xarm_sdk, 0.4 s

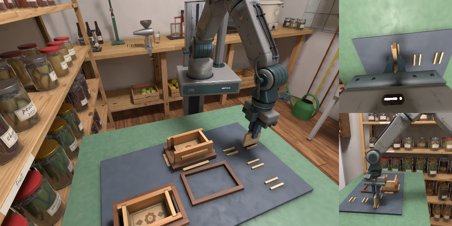R 570 106 76, 1 0 -100, 96 29 0, 9. Base. Camera 1031 -204 516, -82 1 -57, 4 100 -5
arm.set_servo_cartesian([570.4, 106.4, 75.7, 179.7, 0.3, 106.7])
arm.set_gripper_position(68)
base.move(0.0, 0.0, 0.0)

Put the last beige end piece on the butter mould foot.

arm.set_servo_cartesian([578.5, 48.5, 146.2, 179.7, -0.1, 89.3])
arm.set_gripper_position(0)
